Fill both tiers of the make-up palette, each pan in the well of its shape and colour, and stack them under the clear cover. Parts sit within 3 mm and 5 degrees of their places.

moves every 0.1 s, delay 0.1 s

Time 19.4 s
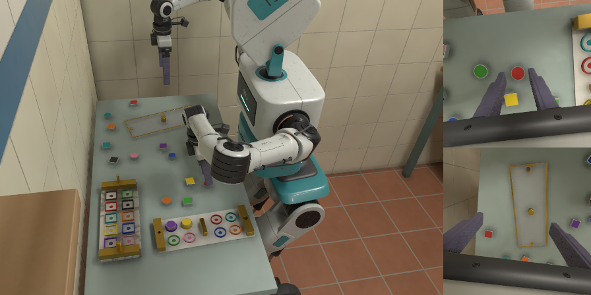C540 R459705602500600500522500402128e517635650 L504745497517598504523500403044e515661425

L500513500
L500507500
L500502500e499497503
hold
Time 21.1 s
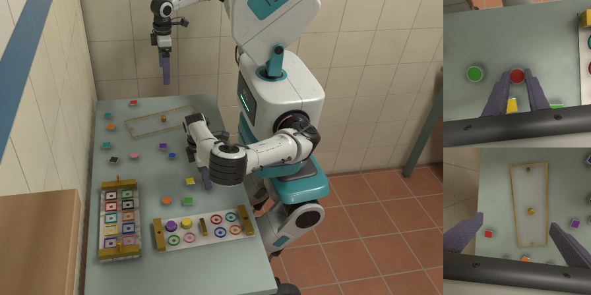C540 R459705602500600500522500402128e517634650 L504750497517599504523500403029e514661426

L504484482
L507486466
L510491457
L511496454e544506469
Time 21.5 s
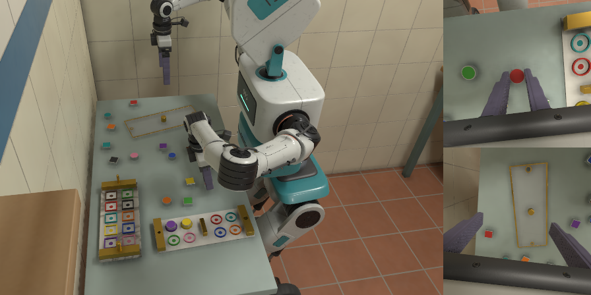C540 R459705602500600500522500402128e517635650 L505743487516599505523501403029e527661415

L511499453e545509473
L510500455e544511477
L509501461e537510484
L507502469
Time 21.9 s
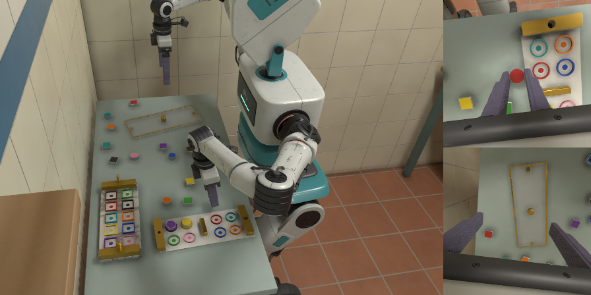C540 R459705602500600500522500402128e517635650 L510743467516599505523501403029e546666404

L504503480
L502503488
hold
hold
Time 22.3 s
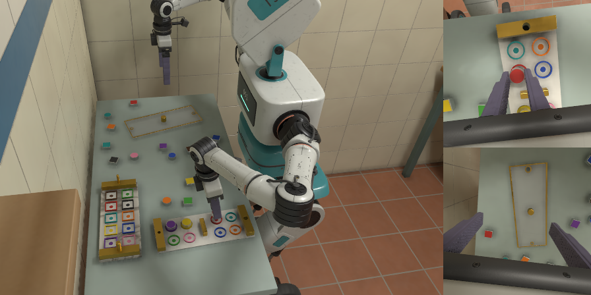C540 R459705602500600500522500402128e517635650 L511744459516599504523500403029e551668402

L500500500
hold
L500501500
L500504500
L500508499
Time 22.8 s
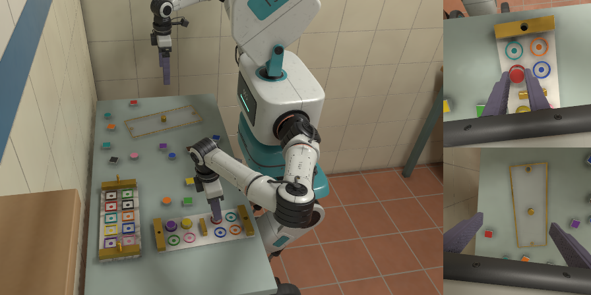C540 R459705602500600500522500402128e517635650 L511744459516599504523500403029e551668402

L500509499
L500508500
L500507501
L500505500
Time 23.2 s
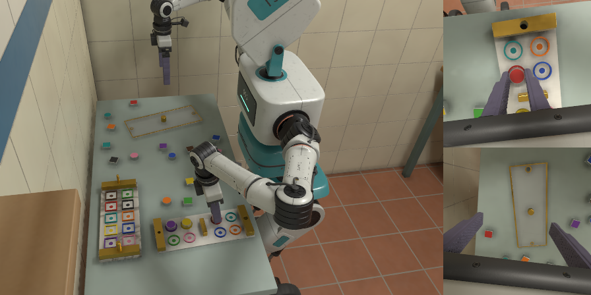C540 R459705602500600500522500402128e517635650 L511748459517599504523500403029e551670402

L500503500
hold
hold
L500501500500500500510
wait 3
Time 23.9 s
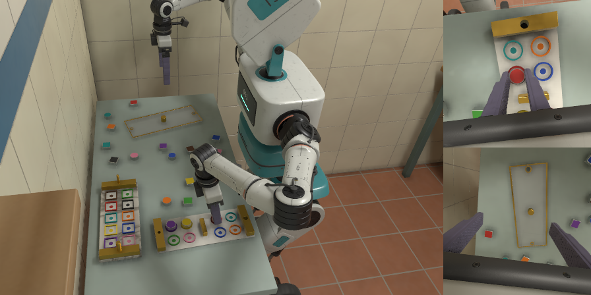C540 R459705602500600500522500402128e517635650 L511749459517599504523500403029e550670402

hold
hold
hold
hold
L499492501
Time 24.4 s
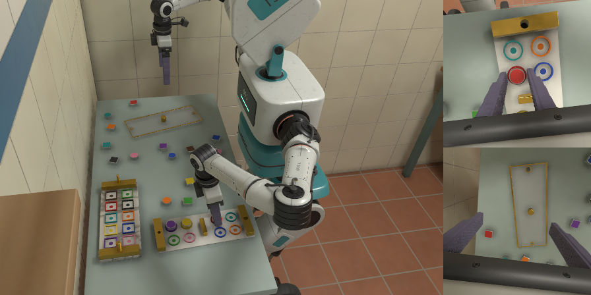C540 R459705602500600500522500402128e517635650 L511749459517599504523500403039e550670402

L499484505500498500500
L499482521500493500500
L500484538500488500505e475481511
L499488548500485500500
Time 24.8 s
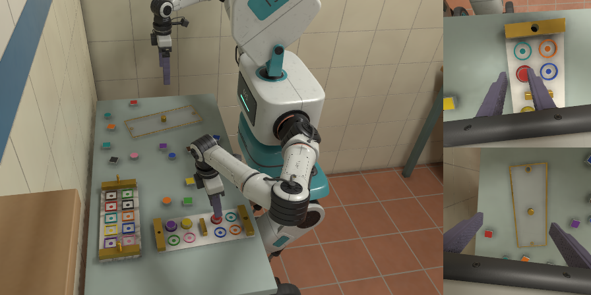C540 R459705602500600500522500402128e517635650 L511742468516599505533500405039e545665405

L499493552501483500500
L499497554501483500500
L499499554501483500500e459483529
L499499554501482500500e461482534
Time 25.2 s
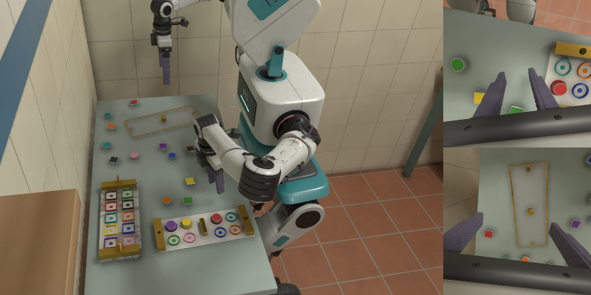C540 R459705602500600500522500402128e517634650 L511740491514599509555500417044e527657416

L498500554501482500500e463484537
L498500554502482500500e465487541
L498500554502483500500e469487543
L497501554501483500500
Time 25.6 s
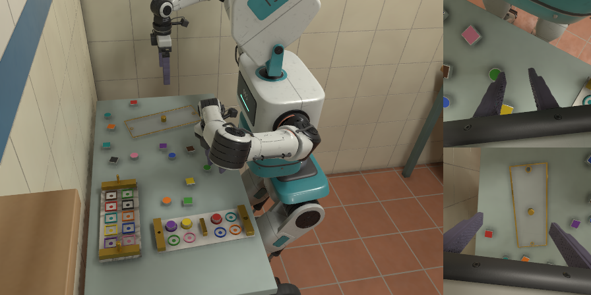C540 R459705602500600500522500402128e517634650 L511740514511599512575500434044e512650435

L497501555501482500500
L498501555502482500500
L498501554502483500500e486490551
L497501553501483500500e490490552
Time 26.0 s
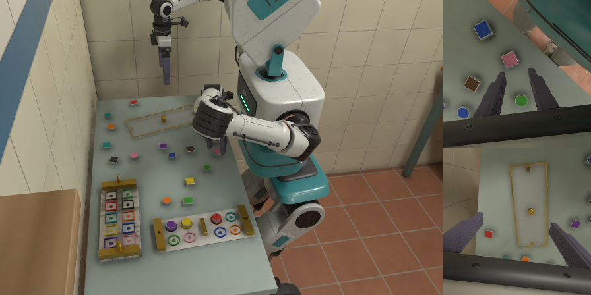C540 R459705602500600500522500402128e517634650 L511741538508599515590499456044e503646458

L497501551501483501500
L498501545501486501500
L498502536501489501500
L498502523501492500500
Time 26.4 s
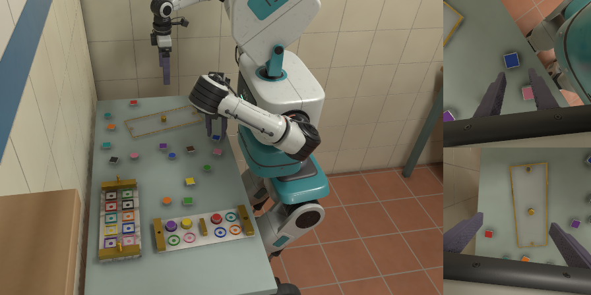C540 R459705602500600500522500402128e517634650 L511741557504599516597500476044e502644478

L499502512501496500500
L499501504
hold
hold
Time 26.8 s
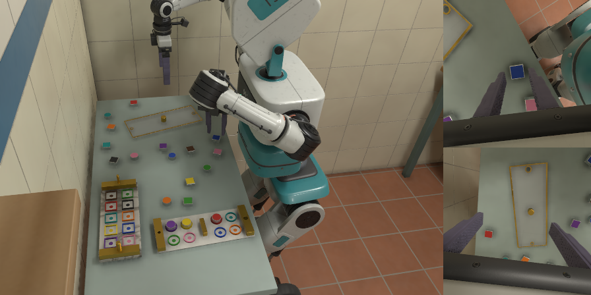C540 R459705602500600500522500402128e517635650 L511742560503598517598500480044e502644481

L500500500
L500502501
L501511502500499500500
L501519502
L501518502
